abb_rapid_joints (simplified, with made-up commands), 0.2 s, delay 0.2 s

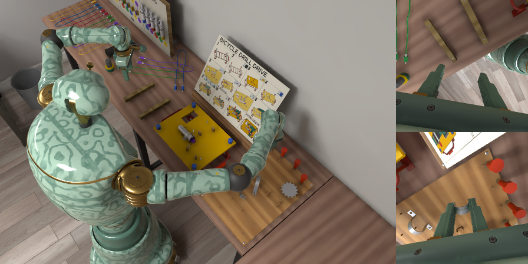R joints 91 42 -91 61 120 -101 -16, 590 -359 119, 1 0 -100, 92 -38 1, 25. L joints 103 66 -88 118 137 -119 42, 405 302 226, 0 0 -100, -78 -63 0, 60. Torso joints 363. Base. Camera -129 -698 1349, 39 40 -83, 72 -70 0
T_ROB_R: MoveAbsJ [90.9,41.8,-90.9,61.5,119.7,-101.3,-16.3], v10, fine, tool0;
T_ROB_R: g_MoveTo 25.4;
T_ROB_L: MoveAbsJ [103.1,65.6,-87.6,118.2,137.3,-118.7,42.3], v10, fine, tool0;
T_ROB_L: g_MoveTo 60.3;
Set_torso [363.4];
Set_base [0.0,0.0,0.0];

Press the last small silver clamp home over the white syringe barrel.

T_ROB_R: MoveAbsJ [94.8,42.1,-94.7,82.3,121.6,-102.0,0.0], v500, fine, tool0;
T_ROB_R: g_MoveTo 16.4;
T_ROB_L: MoveAbsJ [103.3,65.7,-87.6,118.3,137.6,-118.9,42.5], v10, fine, tool0;
Set_torso [362.4];
Set_base [0.0,0.2,0.0];
